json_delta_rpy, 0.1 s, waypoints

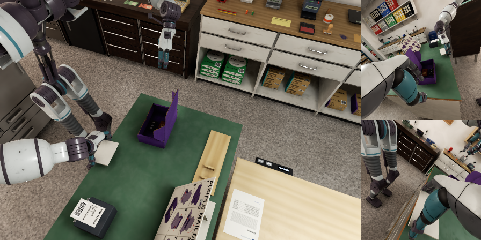R 372 -271 882, -1 0 -100, -9 100 0, 119, tips 21 -14 152, 30 129 154, 5 128 154. L 493 225 1079, -9 -18 -98, -42 90 -13, 37, tips 19 -26 153, 30 -84 155, 6 -84 155. Base. Camera 903 -651 1879, -19 56 -81, 94 35 3

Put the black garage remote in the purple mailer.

{"right": {"position": {"x": 61.9, "y": 50.1, "z": 45.8}, "rotation": {"roll": 0.0, "pitch": -0.2, "yaw": -0.5}, "grip": 0.90, "thumb": {"thumb_x": 0.0, "thumb_y": 21.4, "thumb_z": 5.1}, "index": {"index_x": -0.6, "index_y": -14.8, "index_z": 3.7}, "middle": {"middle_x": 0.2, "middle_y": -8.6, "middle_z": 0.8}}, "left": {"position": {"x": 0.6, "y": 0.1, "z": -1.0}, "grip": 0.30, "thumb": {"thumb_x": -0.1, "thumb_y": 0.0, "thumb_z": 0.0}, "index": {"index_x": -0.1, "index_y": 0.7, "index_z": -0.1}}, "base": {"forward": 0.2, "left": -0.1, "turn_left": 0.0}}
